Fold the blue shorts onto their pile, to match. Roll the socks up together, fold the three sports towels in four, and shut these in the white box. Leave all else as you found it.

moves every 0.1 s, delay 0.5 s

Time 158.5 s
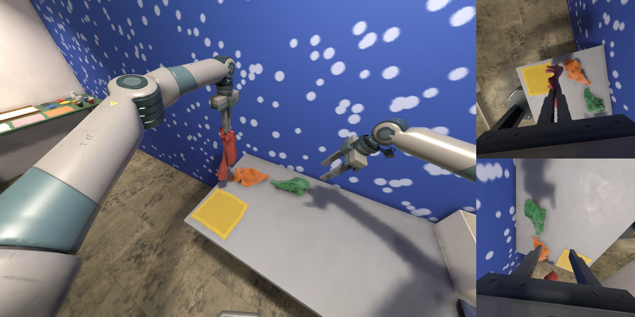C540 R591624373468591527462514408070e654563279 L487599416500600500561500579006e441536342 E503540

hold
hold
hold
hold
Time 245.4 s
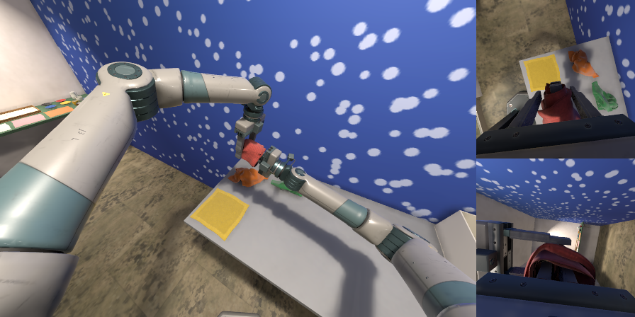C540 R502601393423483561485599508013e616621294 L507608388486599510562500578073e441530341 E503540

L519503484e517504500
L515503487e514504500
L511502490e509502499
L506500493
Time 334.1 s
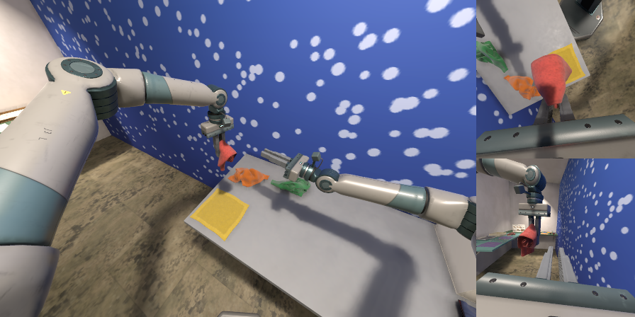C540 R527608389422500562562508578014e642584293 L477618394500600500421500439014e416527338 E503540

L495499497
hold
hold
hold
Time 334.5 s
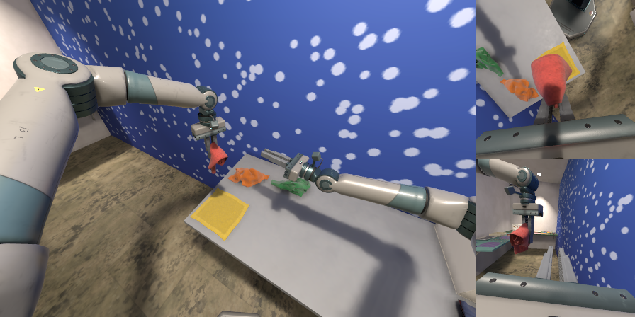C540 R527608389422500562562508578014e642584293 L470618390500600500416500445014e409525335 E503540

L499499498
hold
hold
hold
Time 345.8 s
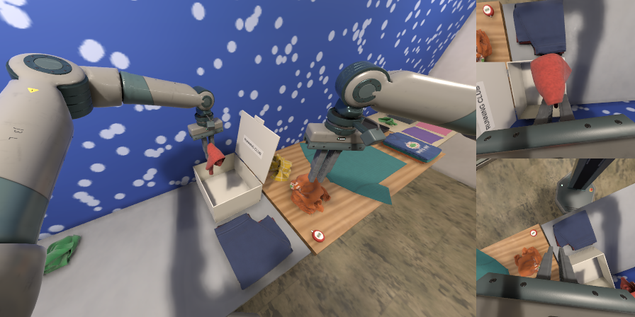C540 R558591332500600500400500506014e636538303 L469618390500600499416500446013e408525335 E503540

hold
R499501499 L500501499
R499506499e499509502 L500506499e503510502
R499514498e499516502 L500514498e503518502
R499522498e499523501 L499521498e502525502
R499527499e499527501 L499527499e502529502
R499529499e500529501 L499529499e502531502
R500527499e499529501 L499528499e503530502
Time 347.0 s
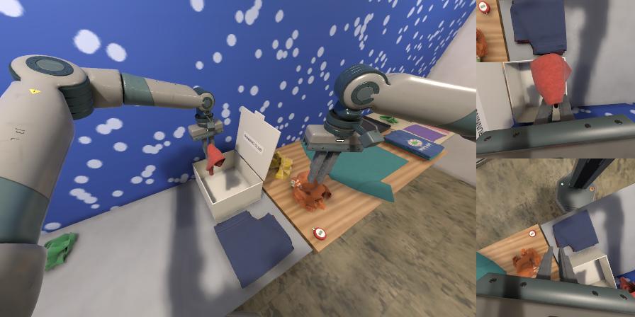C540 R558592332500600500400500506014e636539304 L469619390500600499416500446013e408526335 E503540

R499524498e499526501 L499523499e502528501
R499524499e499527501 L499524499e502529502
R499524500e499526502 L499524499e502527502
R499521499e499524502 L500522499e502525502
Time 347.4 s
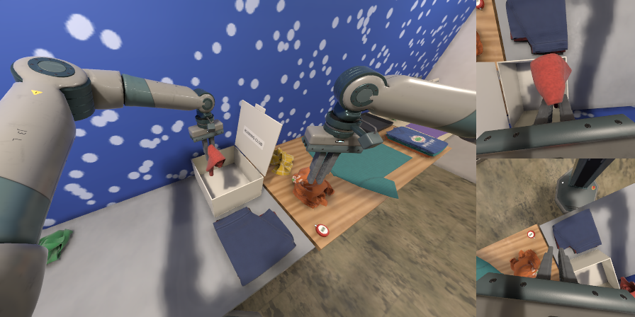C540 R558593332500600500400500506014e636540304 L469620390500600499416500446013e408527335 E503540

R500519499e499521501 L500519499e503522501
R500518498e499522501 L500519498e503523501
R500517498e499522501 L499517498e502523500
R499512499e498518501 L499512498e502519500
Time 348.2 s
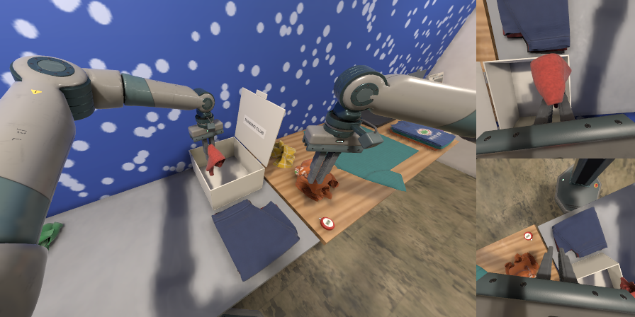C540 R558592332500600500400500506014e636539304 L469619390500600499416500446013e408526335 E503540

hold
hold
L504502504501500498500
L509503509502501496500
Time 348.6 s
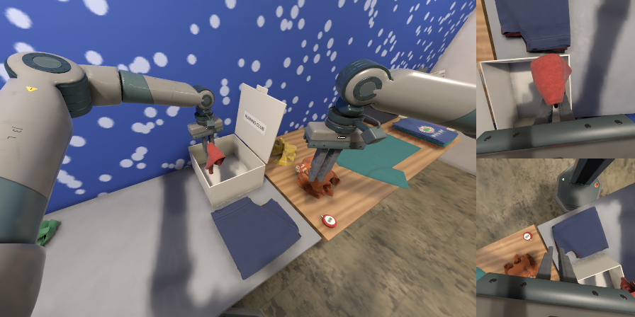C540 R558590332500600500400500506014e636538304 L469617390500600499416500446013e408525335 E503540

L514505514503501495500
L516506517504501494500
L519507519505502493500
L520508521506502492500
L521508523506502492500
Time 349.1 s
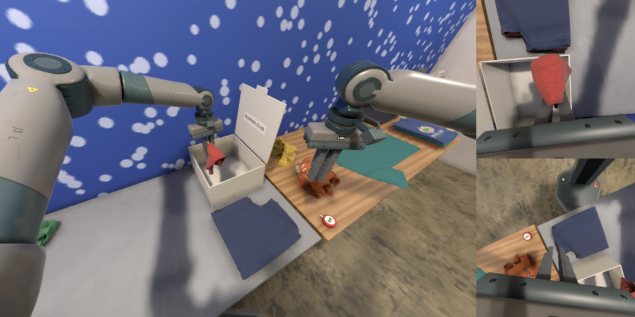C540 R558590332500600500400500506014e636538304 L469618391501600500416501446013e408526336 E503540

L521509523506501492500
L522509524506501491500e511518507
L523510523506502491500
L523510522506502491500
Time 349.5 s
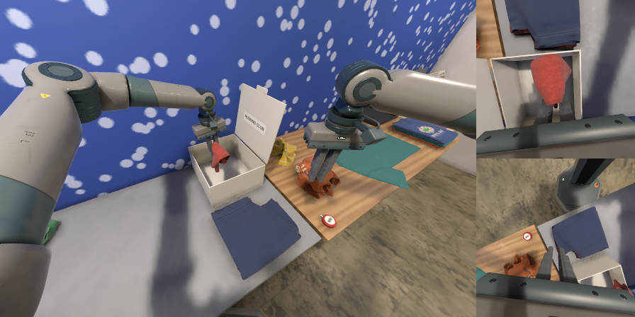C540 R558590332500600500400500506014e636538304 L476620397509600504416509447013e410531337 E503540

L521511520506502491500
L519511519506502491500
L519512517506502491500
L518514514506501492500
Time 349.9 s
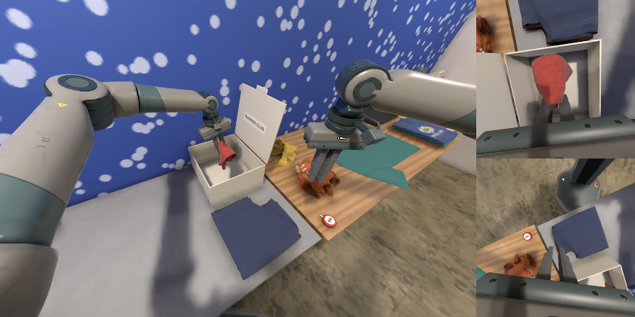C540 R558591332500600500400500506014e636538303 L484624406519598510416521450013e414537340 E503540

L517514513506500491500
L516516512506500491500
L516518512505500490500
L516520512506500490500
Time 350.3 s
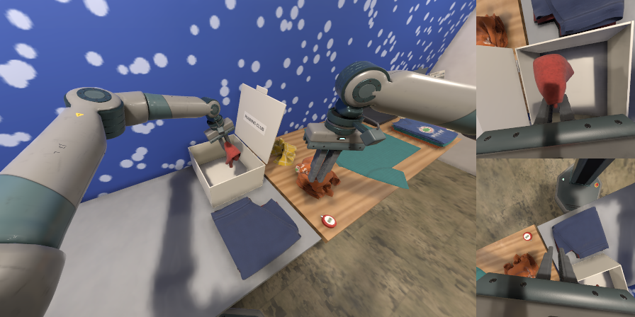C540 R558591332500600500400500506014e636538303 L491629414529594516418533454013e416545341 E503540

L515522511506500490500e505529501
L515523511506500491500e507529500
L514523510505500491500
L513523508505500492500
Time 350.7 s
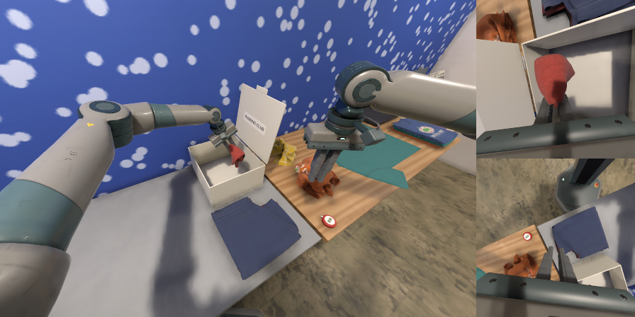C540 R558591332500600500400500506014e636538303 L498635419539590522422545457013e417553342 E503540

L511523507504499493500
L509521506503499495500
L508520504502500496500
L507519503
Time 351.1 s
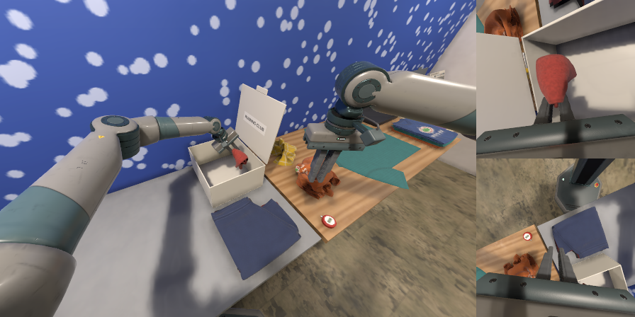C540 R558591332500600500400500506014e636538303 L505644424550582527428557460013e419563342 E503540

L505519502501500499500
R499499499 L505518501
L504517500
L502515501
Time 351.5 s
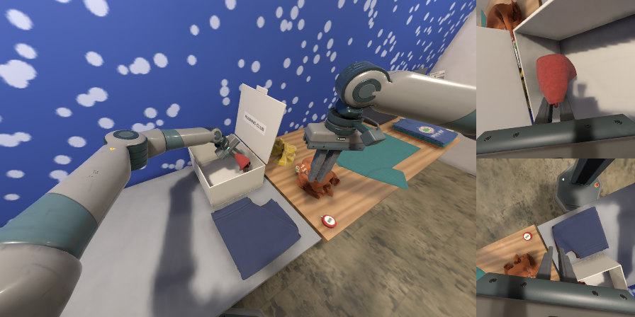C540 R558591332500600500400500506014e636538303 L508652427555577531432563462013e421573341 E503540

L501514500
L499512498
L497511497
L494510495
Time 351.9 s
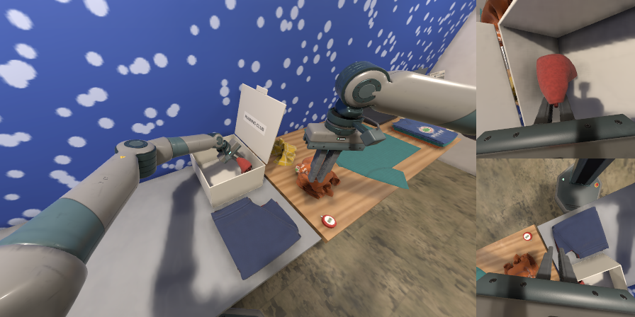C540 R558591332500600500400500506014e636538303 L510659428556577531433564463013e426580341 E503540

L492509495
L490508494
L489508493
L489507492e492504497
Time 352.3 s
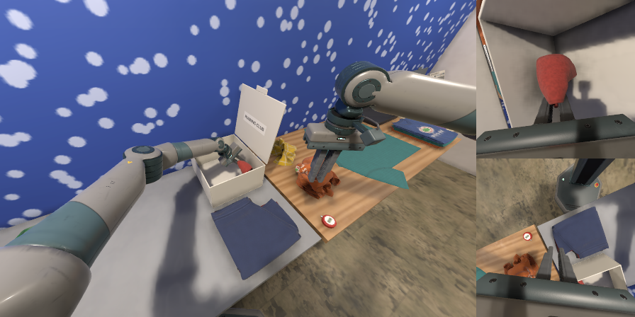C540 R558591332500600500400500506014e636538303 L511664428556577531433564463013e428584340 E503540

L489507492e493503498
L491505493
L493504494
hold
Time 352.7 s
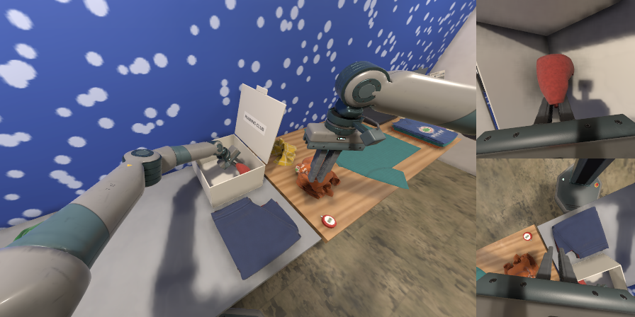C540 R558591332500600500400500506014e636538303 L508669427556577531433564463013e425586339 E503540

L497500497
hold
hold
hold
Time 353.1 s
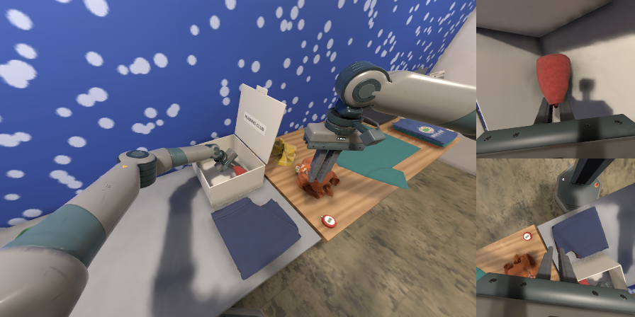C540 R558591332500600500400500506014e636538304 L505671425556577531433564463013e422586339 E503540

hold
hold
L500498499
L500498500
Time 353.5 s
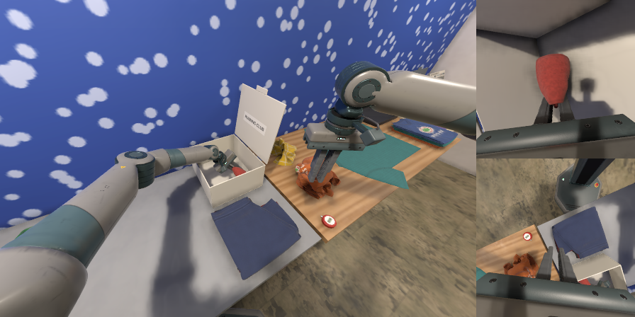C540 R558591332500600500400500506014e636538303 L504672424556577531433564463013e421586338 E503540

hold
L500498499
hold
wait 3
L501498499
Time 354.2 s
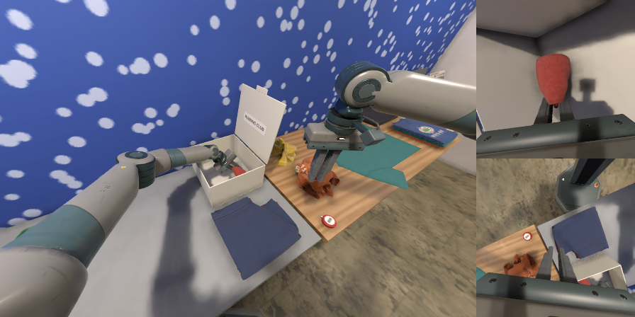C540 R558591332500600500400500506014e636538304 L504672425556577531433564463013e421586338 E503540

L501497499500500500510
L502496500500500500503
L502495500501500500503
L503496500
L502496500500500499508
L502496500
L502496500500500500509
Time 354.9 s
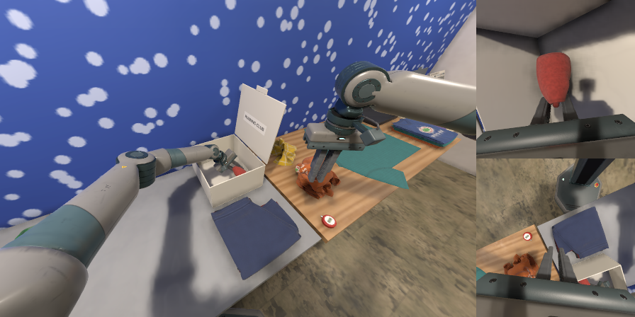C540 R558591332500600500400500506014e636538304 L504671425556577531433564462022e422586339 E503540

L503496500
L503498500500500500508
L502496500
L501497500
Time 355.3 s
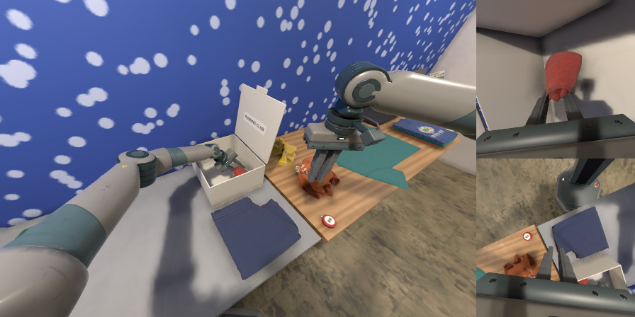C540 R558591332500600500400500506014e636538304 L505670425556577531433564463033e423586339 E503540

L500497501
L498497503
L495497506
L494498509
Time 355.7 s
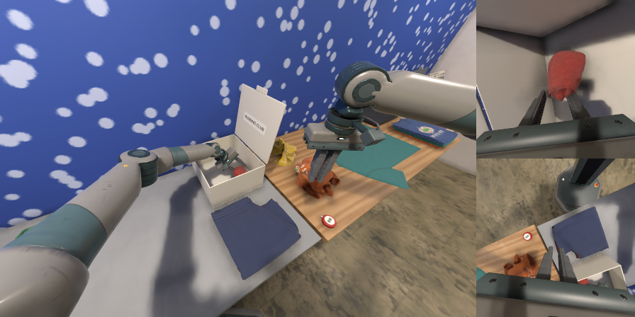C540 R558591332500600500400500506014e636538304 L506669426556577531433564463050e424585339 E503540

L492499512
L492499513
L491498513
L492497511
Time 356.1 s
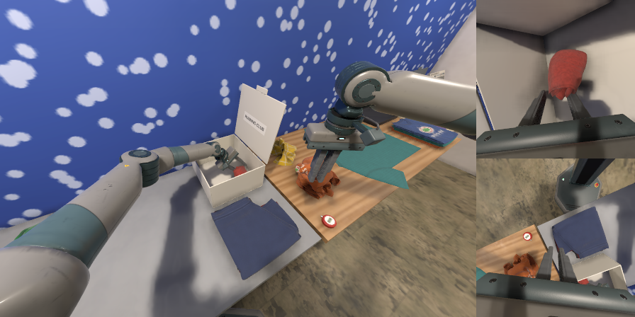C540 R558591332500600500400500506014e636538304 L506669427556577531433564463050e425586339 E503540

L493497508
L495497505
L495493501
L494487497
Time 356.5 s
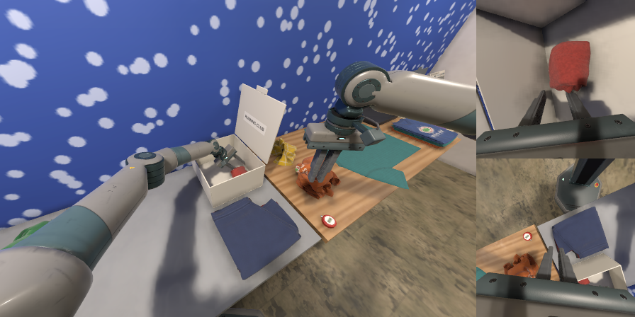C540 R558591332500600500400500506014e636538303 L503669432556577531433564462050e430588339 E503540

L491477494
L488470491
L487465490e469474502
L487464489
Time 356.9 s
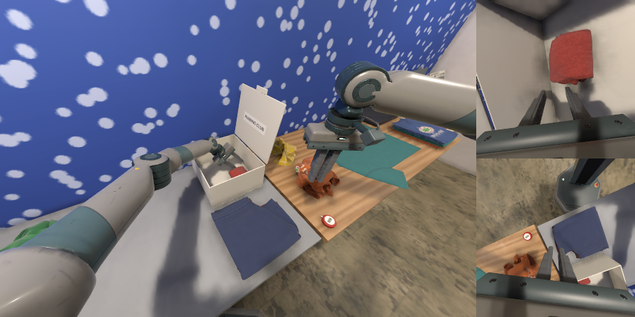C540 R558591332500600500400500506014e636538303 L501667435556577531433564462050e433589339 E503540

L488467491
L491473492
L494484494
L497492496
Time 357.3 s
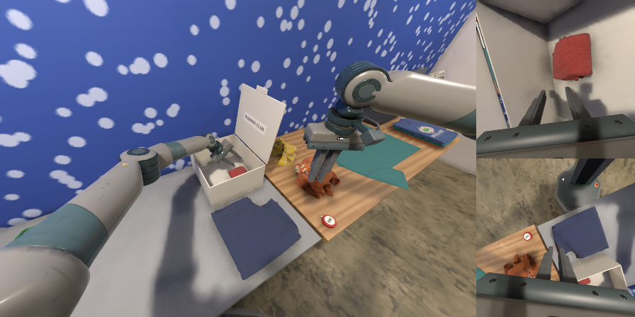C540 R558591332500600500400500506014e636538303 L498659433556577531433564462050e422582340 E503540

hold
hold
hold
R497501500500498500500 L496492495501502502500
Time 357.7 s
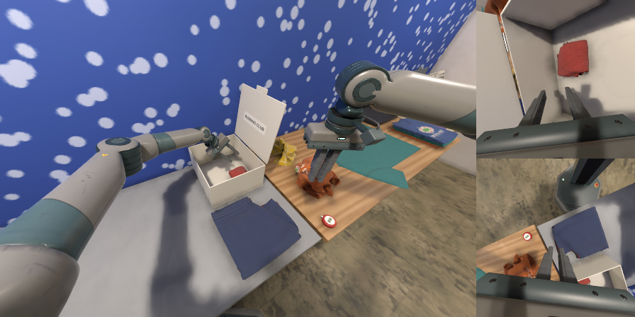C540 R558591332500600500400500506014e636538304 L495649431556577531433564463050e413574340 E503540

R495502502500495500503 L492484491501505504497
R493504503501493500500 L488475487502507506500
R492505503501492500500 L486471485502508507500
R491506504501491501500 L484467483502509508500e487469499
R491506505501490501500 L483465482502510509500e488467498
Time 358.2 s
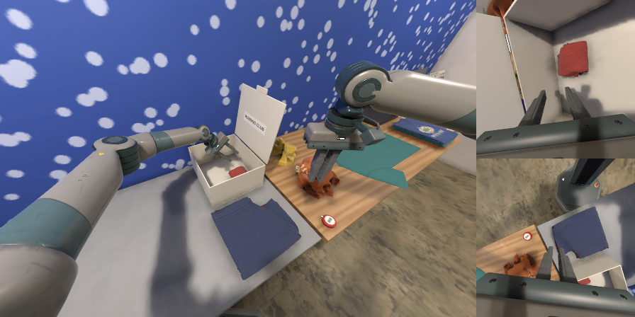C540 R558591332500600500400500505014e636538304 L494648430556577531432564463050e412573339 E503540

R490506505501490501500 L483464480502510510500
R490506505501490500504 L483466480502511510500
R489508505501489500500 L483470480502511510500
R488507507501488500500 L483474481502511511497
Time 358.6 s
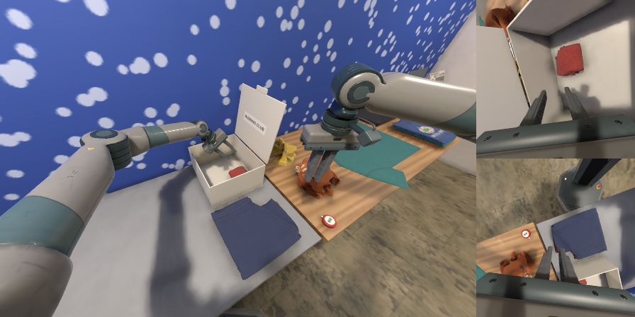C540 R555592334500600501400500497017e634540306 L491640426553580528426560470047e406564339 E503540

R488508507501487501500 L485480481502511511500
R488508507501487501503 L487485481502512510500
R488509506501487501500 L489492481502513508500
R487508507501487501500 L490496482502515506500
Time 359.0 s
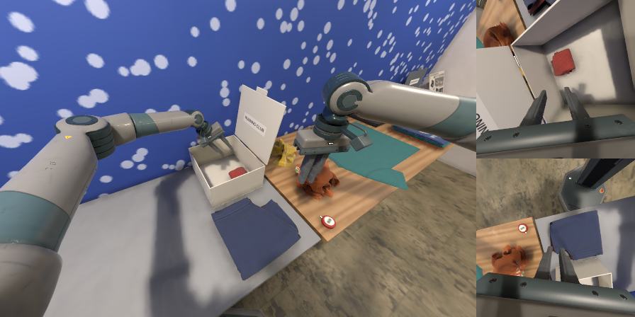C540 R552597336499600501402499482021e632543309 L484629419545586524415550484047e401553337 E503540

R486508508501486500500 L492499481502516504500
R486509508501486500500 L493499481502517504500
R486510508501485501500 L494500479502518504500e495499497
R486509507501485501504 L495499479502518505500
